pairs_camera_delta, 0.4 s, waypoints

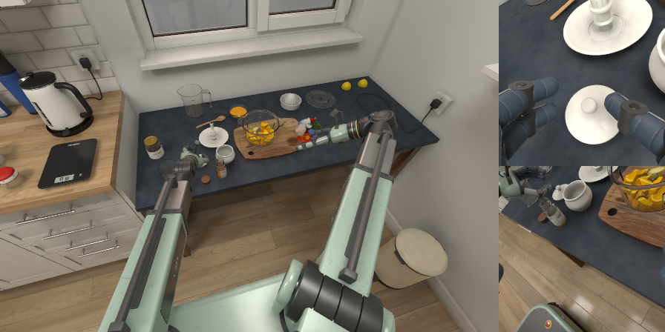R 212 -89 828, -77 16 61, 53 -36 76, 126, tips 0 -75 146, 12 74 147, -12 74 147. L -229 -55 998, -5 -28 96, 92 35 15, 37, tips 0 27 145, 12 -27 146, -12 -27 146. Camera 830, 0 -62 -78

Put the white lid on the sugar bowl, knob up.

R: position x=+0 y=+0 z=+0 | L: position x=-2 y=+10 z=+48 grip=-9 thumb thumb_x=+0 thumb_y=-4 thumb_z=+0 index index_x=+0 index_y=+4 index_z=+0 middle middle_x=+0 middle_y=+4 middle_z=+0
